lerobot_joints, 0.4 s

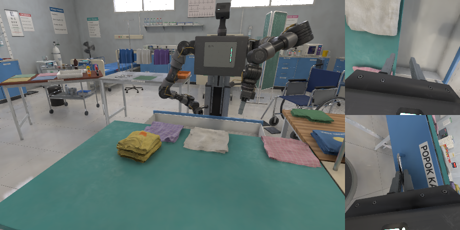R joints 5 30 -113 104 70 -11 -61, 216 -64 673, 74 55 -39, 46 1 89, 9. L joints 107 24 -122 104 -53 7 75, 536 154 909, 7 -15 -99, -99 7 -8, 40. Torso joints 718. Base. Camera 1576 63 1277, -89 -25 -37, -27 96 0
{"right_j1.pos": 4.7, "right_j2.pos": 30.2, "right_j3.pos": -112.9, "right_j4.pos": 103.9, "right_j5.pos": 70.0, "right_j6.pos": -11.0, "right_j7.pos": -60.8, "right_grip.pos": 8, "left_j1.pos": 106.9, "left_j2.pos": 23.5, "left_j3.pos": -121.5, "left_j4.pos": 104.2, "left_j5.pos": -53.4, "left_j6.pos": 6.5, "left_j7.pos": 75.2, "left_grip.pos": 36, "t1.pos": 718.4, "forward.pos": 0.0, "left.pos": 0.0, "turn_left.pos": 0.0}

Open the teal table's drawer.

{"right_j1.pos": 3.2, "right_j2.pos": 30.9, "right_j3.pos": -112.4, "right_j4.pos": 104.5, "right_j5.pos": 68.6, "right_j6.pos": -9.9, "right_j7.pos": -60.9, "right_grip.pos": 0, "left_j1.pos": 106.9, "left_j2.pos": 23.6, "left_j3.pos": -121.5, "left_j4.pos": 104.7, "left_j5.pos": -53.4, "left_j6.pos": 6.1, "left_j7.pos": 75.5, "left_grip.pos": 36, "t1.pos": 719.4, "forward.pos": 0.1, "left.pos": 0.0, "turn_left.pos": 0.0}
